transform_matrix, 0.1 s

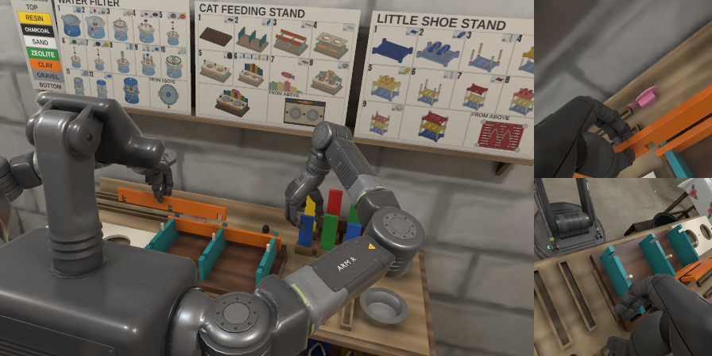R 531 -247 960, 14 -25 -96, -48 83 -29, 28, tips 15 25 125, 24 68 125, 6 68 126, -10 40 66, -21 39 59. L 557 181 934, -2 -1 -100, -100 0 2, 5, tips 15 -37 124, 24 -57 125, 6 -57 125, -10 -42 56, -22 -42 51. Base. Camera -284 -342 1510, 86 22 -47, 26 -96 3
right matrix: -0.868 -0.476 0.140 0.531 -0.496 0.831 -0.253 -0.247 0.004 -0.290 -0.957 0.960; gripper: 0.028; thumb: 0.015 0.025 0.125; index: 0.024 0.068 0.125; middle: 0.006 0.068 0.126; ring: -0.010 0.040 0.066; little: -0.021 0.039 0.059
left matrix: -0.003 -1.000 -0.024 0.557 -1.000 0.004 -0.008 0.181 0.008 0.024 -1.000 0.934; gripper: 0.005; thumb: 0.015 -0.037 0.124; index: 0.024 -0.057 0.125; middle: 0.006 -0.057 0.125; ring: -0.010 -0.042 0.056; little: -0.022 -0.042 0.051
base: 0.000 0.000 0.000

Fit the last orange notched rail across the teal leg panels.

right matrix: -0.868 -0.475 0.141 0.531 -0.496 0.831 -0.254 -0.247 0.003 -0.290 -0.957 0.960; little: -0.022 0.040 0.059
left matrix: -0.003 -0.999 -0.053 0.525 -1.000 0.004 -0.016 0.134 0.017 0.053 -0.998 0.945; gripper: 0.000; thumb: 0.017 -0.051 0.119; index: 0.023 -0.052 0.123; middle: 0.006 -0.050 0.121; ring: -0.011 -0.042 0.056; little: -0.021 -0.041 0.052
